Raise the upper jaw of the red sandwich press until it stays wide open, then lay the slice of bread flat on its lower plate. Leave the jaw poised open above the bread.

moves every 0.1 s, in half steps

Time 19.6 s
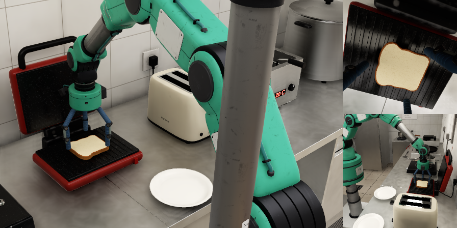C528 R439719610500600500479500598128e493572522

R512416486
R527418471
R543428453
R553440441
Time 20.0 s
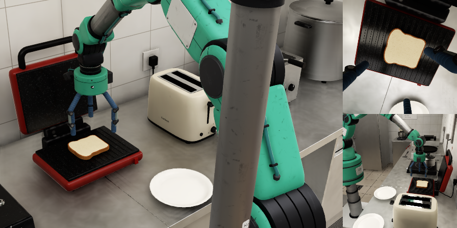C528 R446703603500600501479499598128e499559513

R558450435
R558454435
R553456441
R541466453
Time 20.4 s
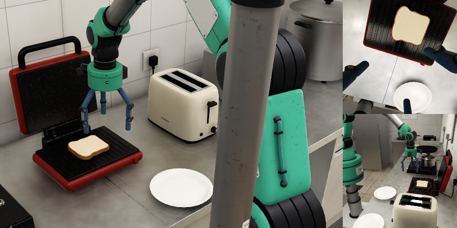C528 R458693589499600501479499598128e509545501

R529478467
R514490484
hold
R500500500
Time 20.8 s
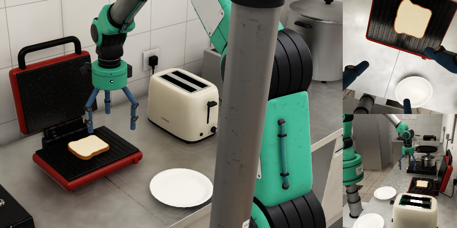C528 R461691586500600500479500598128e512541497

hold
hold
hold
hold
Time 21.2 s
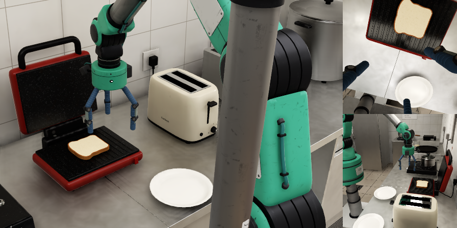C528 R461691586500600500479500598128e511541497

hold
hold
hold
hold
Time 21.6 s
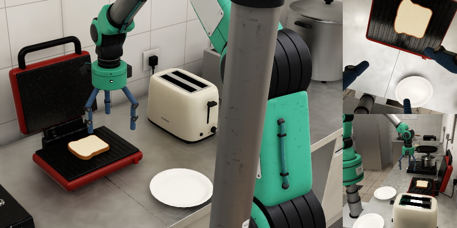C528 R461691586500600500479500598128e511541497

hold
hold
hold
hold
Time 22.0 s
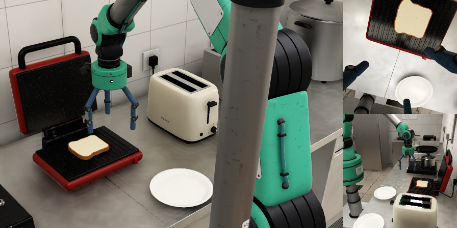C528 R461691586500600500479500598128e511541497

done
